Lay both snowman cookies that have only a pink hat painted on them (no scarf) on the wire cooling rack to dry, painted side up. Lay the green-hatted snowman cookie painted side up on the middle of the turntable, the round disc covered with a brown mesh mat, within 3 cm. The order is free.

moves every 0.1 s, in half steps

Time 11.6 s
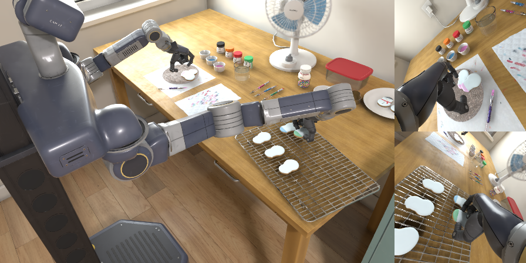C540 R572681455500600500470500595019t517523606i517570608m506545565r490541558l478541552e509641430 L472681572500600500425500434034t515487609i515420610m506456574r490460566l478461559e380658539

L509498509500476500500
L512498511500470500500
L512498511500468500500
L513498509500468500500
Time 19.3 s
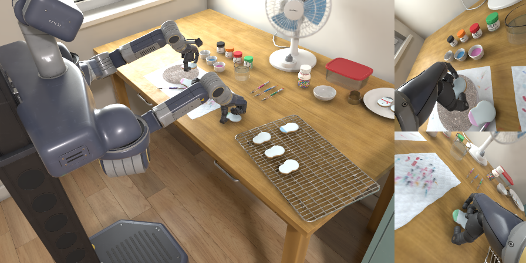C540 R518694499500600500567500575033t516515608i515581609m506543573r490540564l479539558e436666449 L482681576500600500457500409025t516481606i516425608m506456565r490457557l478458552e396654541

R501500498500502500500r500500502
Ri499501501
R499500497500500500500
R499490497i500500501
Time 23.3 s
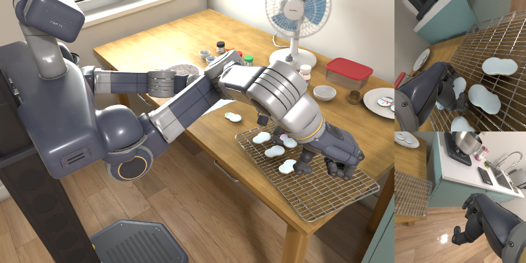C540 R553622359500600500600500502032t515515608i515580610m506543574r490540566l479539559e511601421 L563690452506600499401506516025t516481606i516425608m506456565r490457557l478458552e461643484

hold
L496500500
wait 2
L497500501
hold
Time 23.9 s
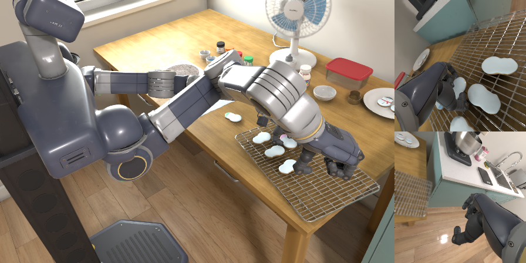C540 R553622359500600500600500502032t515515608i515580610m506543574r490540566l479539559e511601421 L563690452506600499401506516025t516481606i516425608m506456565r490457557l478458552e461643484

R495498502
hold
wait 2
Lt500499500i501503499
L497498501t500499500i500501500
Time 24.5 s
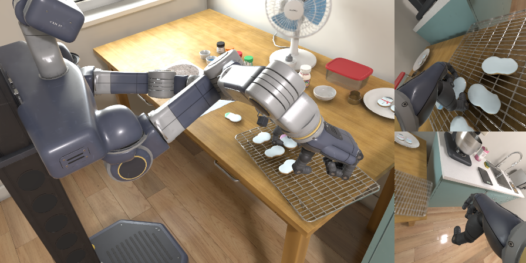C540 R553622359500600500600500502032t515515608i515580610m506543574r490540566l479539559e511601421 L563690452506600499401506516025t516481606i516425608m506456565r490457557l478458552e461643483

Lt499501500i500498500
Lt499503501i500497500
Lt499505503i499496502
hold
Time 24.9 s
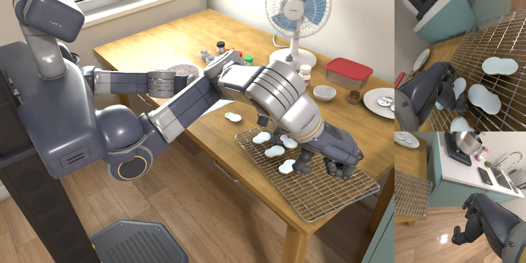C540 R553622359500600500600500502032t515515608i515580610m506543574r490540566l479539559e511601421 L564690452506600499401506516030t515483607i516421609m506456565r490457557l478458552e461643483

Lt500504503
Lt500504502
L496494500
L496478500t500504502
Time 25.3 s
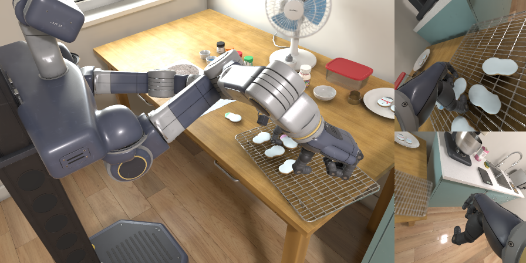C540 R553622359500600500600500502032t515515608i515580610m506543574r490540566l479539559e511601421 L563689452506600499401506516033t515486609i515420610m506456565r490457557l478458552e461642483

L492458507500498500500t500503501
L484440514503494499500t500500499m500501504r500502503l500502502
R496496500 L467448533504486500500m500500506r500502504l500501503
L446470558506478501500t500499499m500501507r500501503l501503504e478502578
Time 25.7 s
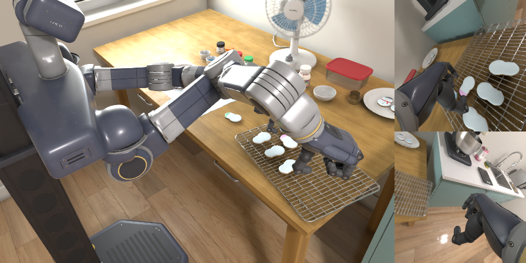C540 R552622359500600500600500502032t515515608i515580610m506543574r490540566l479539559e511601421 L559678457506600502401506508034t515487609i515420610m506457569r490459560l478460554e460640490

L429492576507474499500m500500505r500502503l501501505e468512594
L424500582509472500500m500500504r500502503
L424504582508470502500r500501503
L425504581508470502500l500500502
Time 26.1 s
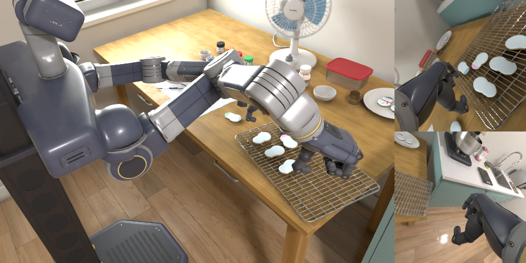C540 R552621359500600500600500502032t515515608i515580610m506543574r490540566l479539559e511601421 L542678475505599509401507487033t515487609i515420610m506457574r491461564l479461558e451644509

L425504581510470503500r500500502e459510558
L425502581510470503500r500500502e459504553
L424504582510470503500r500499501e457506550
L424504582508468502500r499499501e454508546
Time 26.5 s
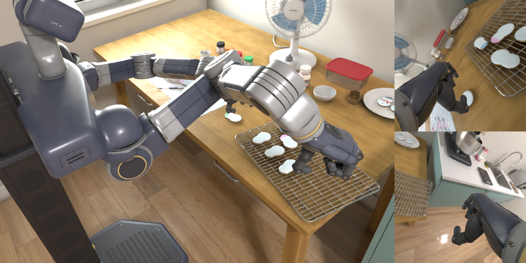C540 R552621359500600500600500502032t515515608i515580610m506543574r490540566l479539559e511601421 L526679493502599517406508466033t515487609i515420610m506457574r491460565l479461560e441646522

L426504583509468500500e450508544
L427504582511470501500e450508540
L425504581510470503500e450508537
L425504581508470502500e450508533
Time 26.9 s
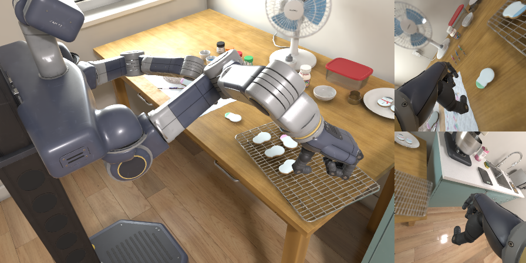C540 R552622359500600500600500502032t515515608i515580610m506543574r490540566l479539559e511601421 L510680510498597523416511446033t515487609i515420610m506457574r490460566l479461560e429648531

L426504583508470502500e446510531
L426504583510470503500e447504529
L427504582510470503500e446504526
L428504580508470502500e446506522
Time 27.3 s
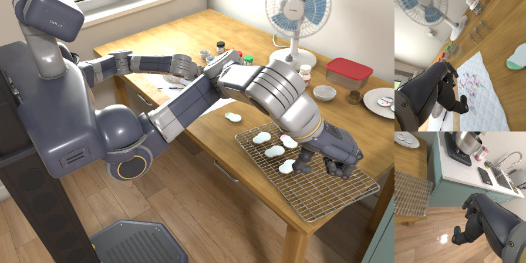C540 R552621359500600500600500502032t515515608i515580610m506543574r490540566l479539559e511601421 L494681528491596528430514430033t515487609i515420610m506457574r490460566l479461560e417649537

L429504578508470502500e445506519
L433504574509472500500e450504515
L440502564509476500500e452502514
L448502558508478502500e459504510
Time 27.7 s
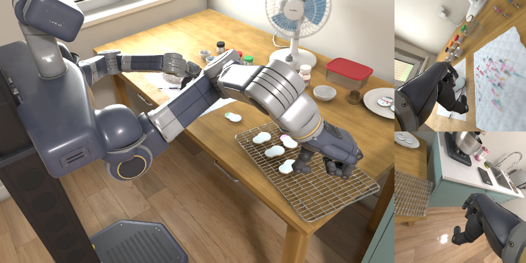C540 R552621359500600500600500502032t515515608i515580610m506543574r490540566l479539559e511601421 L481682542486594531444518419033t515487609i515420610m506457574r490460566l479461560e405650541

L454502550506482501500e465500507
L460502543504486500500
L467500533502492501500
L476500526502496501500
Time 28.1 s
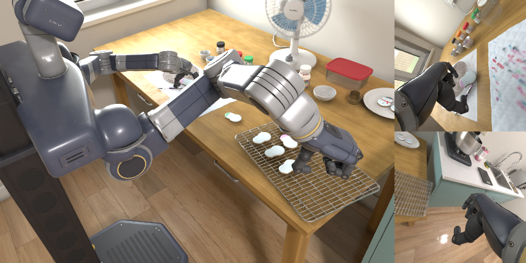C540 R552621359500600500600500502032t515515608i515580610m506543574r490540566l479539559e511601421 L471682552482593532453520414033t515487609i515420610m506457574r490460566l479461560e397651542

L485500517
L493500505500500500500
L497498501
hold
L497498501
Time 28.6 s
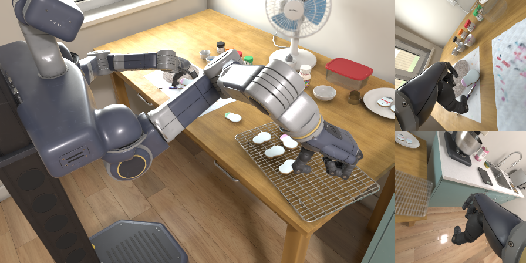C540 R552621359500600500600500502032t515515608i515580610m506543574r490540566l479539559e511601421 L470682554482593532453521414033t515487609i515420610m506457574r490460566l479461560e394651542

hold
hold
hold
L507508508501500498500t500498500i500502500
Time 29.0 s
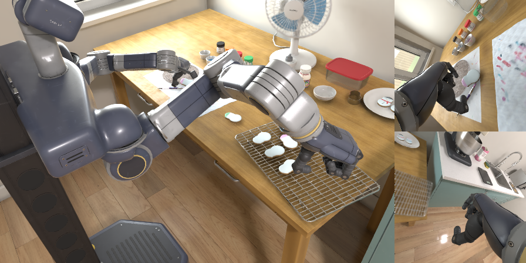C540 R552621359500600500600500502032t515515608i515580610m506543574r490540566l479539559e511601421 L470682554482593532453521414033t515487609i515420610m506457574r490460566l479461560e394651542

L516518517503502495500t501495499i501505499m500500498r500500498l500500498
L519522521503502495500t500499500i500501500m499500500r501500500l501500500
L518522523503502495500t500497499i500502499m500500499r500500499l500500499
L510524516t500497499i500502499m500500497r500500497l501500497e496504500
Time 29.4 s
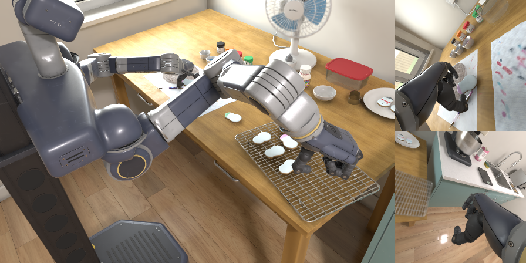C540 R552621359500600500600500502032t515515608i515580610m506543574r490540566l479539559e511601421 L474687558485593534453524415029t515484608i516422610m506457573r490460565l479461559e394653542

L499522511l501500497
L496516507501500498500m500500497r500500497
L495512504t501502499i500499499m500500504r500500502l500500502
L496506503m500500504r500500502l500500502
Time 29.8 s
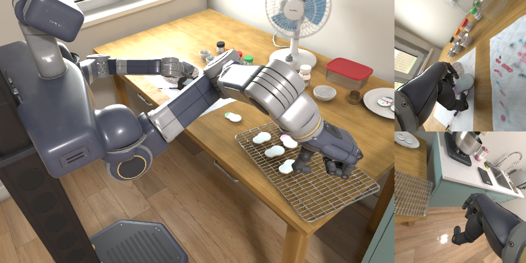C540 R552621359500600500600500502032t515515608i515580610m506543574r490540566l479539559e511601421 L474691560486593534453524415026t516482607i516424608m506457572r490460563l479461557e393654541

Lr500500502
Lr500500502l500500502
hold
Lt500496500i500504500
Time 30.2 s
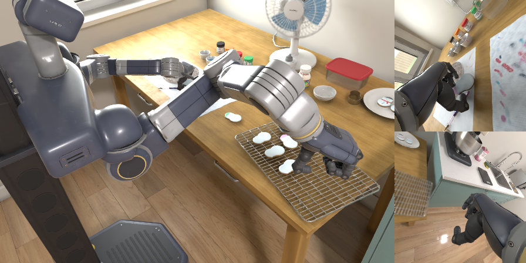C540 R552621359500600500600500502032t515515608i515580610m506543574r490540566l479539559e511601421 L474691561486593534453524415028t516483607i516424608m506457574r490460566l479461560e392654541

Lt500495500i500505500
Li501505500
Lt501497500i501505500
Li501505500
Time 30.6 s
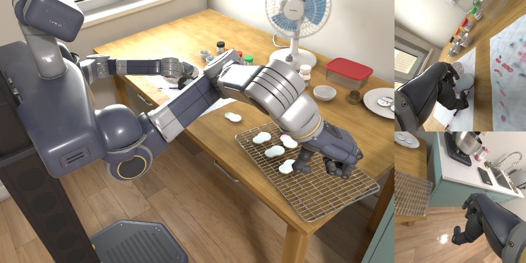C540 R552621359500600500600500502032t515515608i515580610m506543574r490540566l479539559e511601421 L474691560486593535453524415020t517478607i517430608m506457574r490460566l479461560e392654541

Li500505500
L498500499t499501499i500501499l500500499
Lt499498499i500502499m500500497r500500498l500500497
L498498499r500500497l501500497
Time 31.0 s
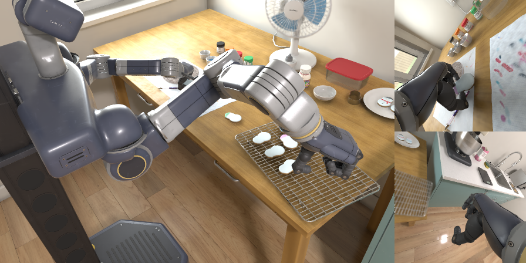C540 R552621359500600500600500502032t515515608i515580610m506543574r490540566l479539559e511601421 L474691560486593535453524415019t516478606i517431608m506456572r490460565l478461558e392655541

L499492497t501496499i501504499m500500497r500500497
L500486496498500499500i501505499m500500497r500500497l501499497
L501478494487504495500m500500497r500500497
L502474496475508492500t500497499m500500497r500500497l500500498
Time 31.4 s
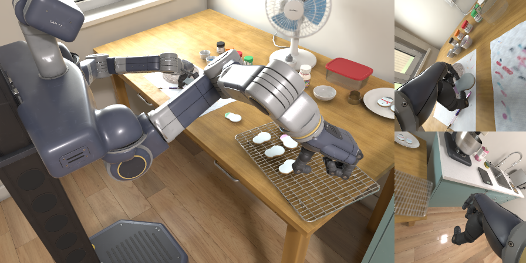C540 R552621359500600500600500502032t515515608i515580610m506543574r490540566l479539559e511601421 L474688559489595528452520415018t518477606i517431608m506456569r490460561l479460555e392654542

L501470498470510489500t499497499m500500497r500499497l500500498
L502470496468510488500e479494502
L504470497467510490500m500500497l500499499
L503474499471508492500
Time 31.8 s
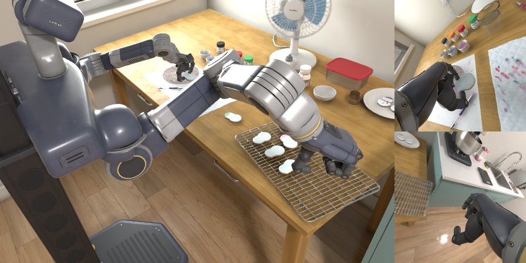C540 R552621359500600500600500502032t515515608i515580610m506543574r490540566l479539559e511601421 L476682558498600505446503416018t517477607i517431608m506456565r490460559l479460553e387653542

L501484498481504493500m500499499r499499499l500499499
hold
L498498499
hold
L500498496500502500500
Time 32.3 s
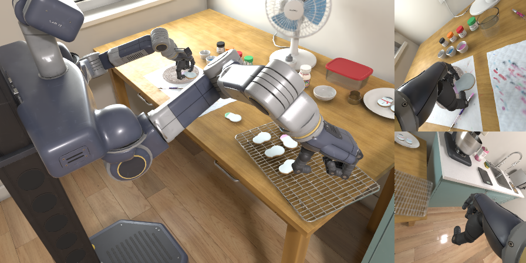C540 R552621359500600500600500502032t515515608i515580610m506543574r490540566l479539559e511601421 L476681558500600500445500416018t517477607i517431608m506455565r490459558l478459552e386654542

L509498478501506498500
L521498459501510498500
L530498441501512498500e530500499
L537498427501516498500e538496500
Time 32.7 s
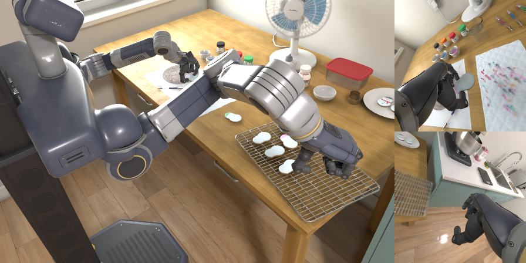C540 R552621359500600500600500502032t515515608i515580610m506543574r490540566l479539559e511601421 L481681548501600500439501421018t517477607i517431608m506455565r490459558l478459552e390654542

L544496415501520498500e546496499
L549496408502522496500e555498494
L550498407502522496500e558498492
L548498406502522496500e560498488
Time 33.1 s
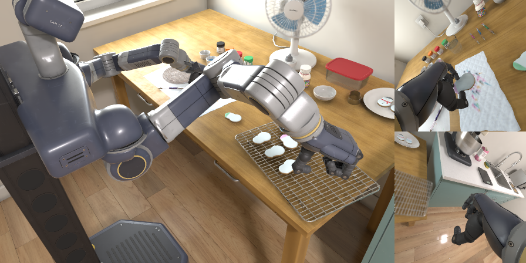C540 R552621359500600500600500502032t515515608i515580610m506543574r490540566l479539559e511601421 L493681529503600501427503432018t517477607i517431608m506455565r490459558l478459552e401653541

L548496406502522496500e561496486
L550496407500522496500e564498481
L550498407499522497500e566496477
L548498406501522498500e567492474
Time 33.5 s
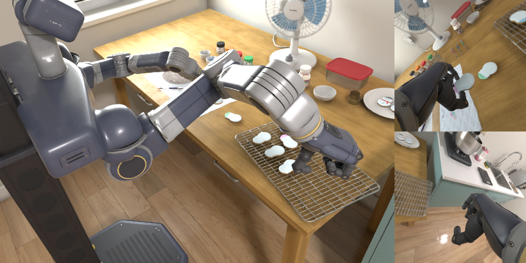C540 R552621359500600500600500502032t515515608i515580610m506543574r490540566l479539559e511601421 L504680508506600501417505445018t517477607i517431608m506455565r490459558l478459552e415652537

L548496406502522496500e564492472
L547496407500522496500e562494467
L549496408500522496500e562492462
L550496407500522496500e562492458
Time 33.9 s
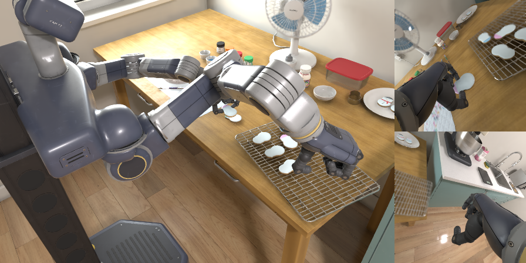C540 R552621359500600500600500502032t515515608i515580610m506543574r490540566l479539559e511601421 L516680488508600501409508460018t517477607i517431608m506455565r490459558l478459552e429650530

L547498407502522496500e560492454
L547498407502522496500e557490451
L547496407500522496500e553488449
L547496407500522496500e551488445
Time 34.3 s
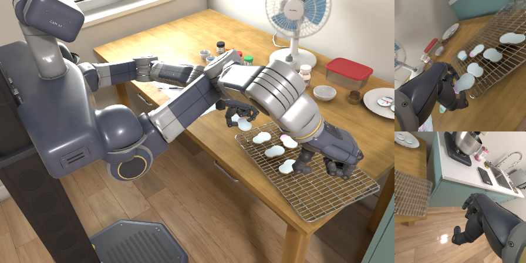C540 R553622359500600500600500502032t515515608i515580610m506543574r490540566l479539559e511601421 L528679467510599501404510476018t517477607i517431608m506455565r490459558l478459552e442647519

L547496407500522496500e549488440
L549496408500522496500e544492437
L549496408501522494500e541490433
L547498407501522494500e538488430
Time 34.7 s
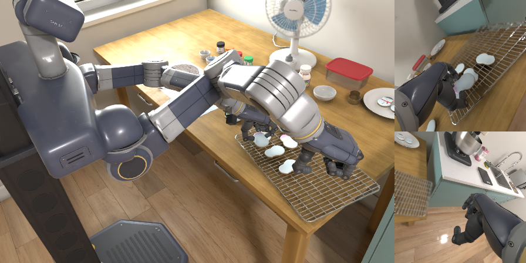C540 R553621359500600500600500502032t515515608i515580610m506543574r490540566l479539559e511601421 L539679447513599500401513492018t517477607i517431608m506455565r490459558l478459552e453645505

L547498407500522496500e533488427
L549496408500522496500e533484418
L547496412500522496500e527484417
L546496416500520496500e520486413
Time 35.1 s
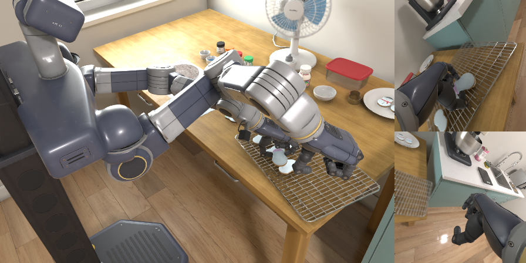C540 R553622359500600500600500502032t515515608i515580610m506543574r490540566l479539559e511601421 L551679427514599498401514509018t517477607i517431608m506455565r490459558l478459552e460641488

L542498423500516496500e513486412
L536504431500510496500
L527516447499504497500
L519530463
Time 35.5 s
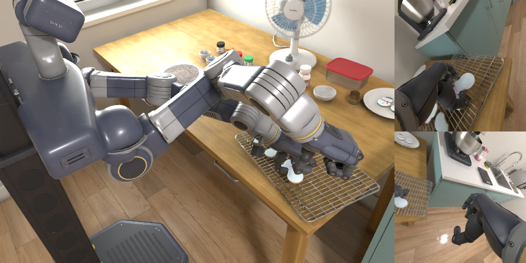C540 R553621359500600500600500502032t515515608i515580610m506543574r490540566l479539559e511601421 L559681413515599498402516515018t517477607i517431608m506455565r490459558l478459552e462638469

L512538481
L503538495
L499530502
L497522501
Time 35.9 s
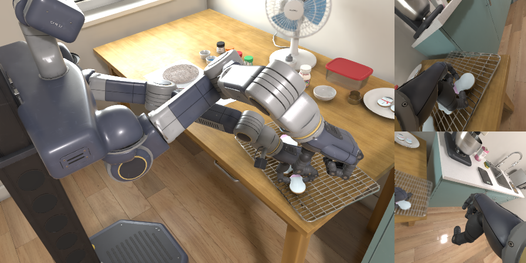C540 R553621359500600500600500502032t515515608i515580610m506543574r490540566l479539559e511601421 L560689411516599497402516515018t517477607i517431608m506455565r490459558l478459552e461641463

L497512501
hold
hold
hold
Lt500499500i500503499
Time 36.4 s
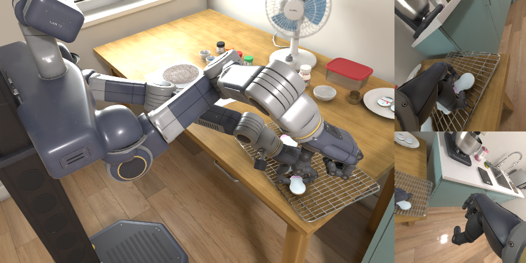C540 R552621359500600500600500502032t515515608i515580610m506543574r490540566l479539559e511601421 L560689411516599497402516515018t517477606i517431608m506455565r490459558l478459552e461641462

L496502503t501500500i500501500
Lt500502500i500499500
Lt500503500i500497500
Lt499505501i500496500
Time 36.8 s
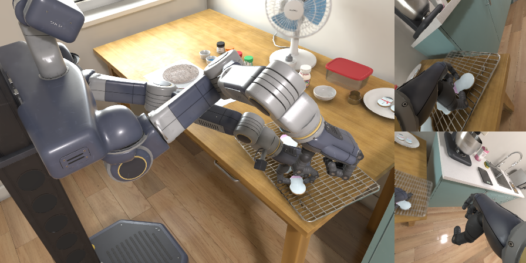C540 R553622359500600500600500502032t515515608i515580610m506543574r490540566l479539559e511601421 L560689411516599497402516515021t517478606i517428609m506455565r490459558l478459552e461642462

Lt497509502i499492499m500501502r500500502l500500502
Lt497510503i499494499m500501505l500500503
Lt498509502m500500506r500501506l500501503
L496504503t501508502m500500506l500500503
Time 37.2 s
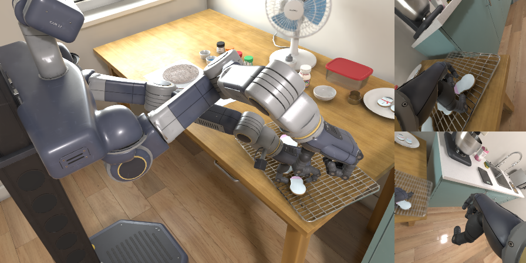C540 R552621359500600500600500502032t515515608i515580610m506543574r490540566l479539559e511601421 L560689411516599497403516515030t514484608i516422608m506456570r490460562l478460555e461641462

Lm500500504r500501505l500500502
L495498502t502505501m500500503r500500502
L495484502r500500502l500500501
L493464510500496500500t502503500
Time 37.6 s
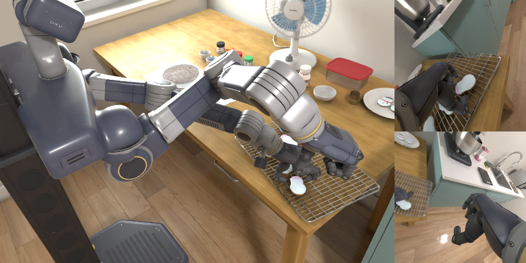C540 R553622359500600500600500502032t515515608i515580610m506543574r490540566l479539559e511601421 L560686411516599497402516515035t516489609i516422608m506456574r490460565l478459557e461641462

L486448522500490500500t501497499l501500501
L475454544499482502500t500495498e506486555
L463474568498474504500e505494574
L452494585499468506500l500501501e494506587
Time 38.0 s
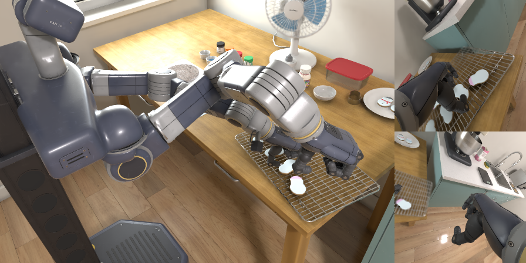C540 R552621359500600500600500502032t515515608i515580610m506543574r490540566l479539559e511601421 L554679423514599499401514499031t516485607i516421608m506456574r490460566l479459558e462638474

L448502592499466506500e489512582
L450502593499466506500e487510574
L450502593499466506500
L448504592499466506500l501501501
